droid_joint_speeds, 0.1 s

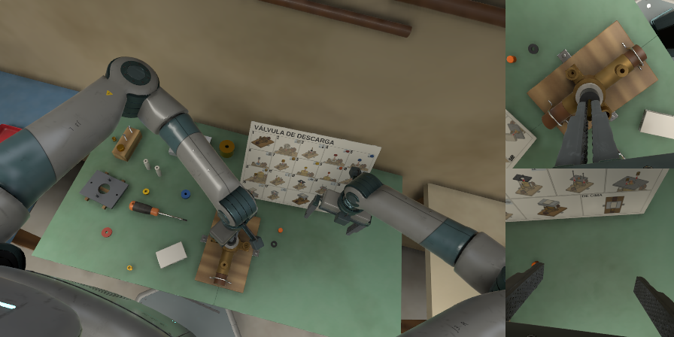R joints 86 53 -119 107 77 -60 58, 534 -338 149, 0 0 -100, 0 -100 0, 128. L joints 79 2 -114 113 69 -73 5, 377 -76 154, 0 0 -100, -93 37 0, 7. Torso joints 925. Base. Camera 165 -131 1037, 45 8 -89, 36 -93 10

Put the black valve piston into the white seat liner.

[0.00, 0.00, 0.00, 0.00, 0.00, 0.00, 0.00, 0.00, 0.06, -0.02, -0.07, -0.01, 0.03, 0.08, -0.60, 1.00, 0.000, 0.000, 0.000, 0.00]
